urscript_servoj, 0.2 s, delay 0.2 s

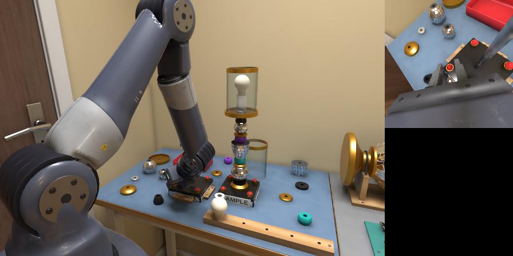R joints 13 51 108 85 43 29, 484 55 45, 35 61 -71, 87 -50 0, 30. Torso joints 461. Base. Camera -122 -348 458, 84 45 -29, 46 -89 -4
servoj([0.2338, 0.8912, 1.8923, 1.4847, 0.7486, 0.5116])
rq_move(187)
set_torso([0.461])
set_base([0.000, 0.000, 0.0000])

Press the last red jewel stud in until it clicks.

servoj([0.2335, 0.8541, 1.8987, 1.4520, 0.7513, 0.5564])
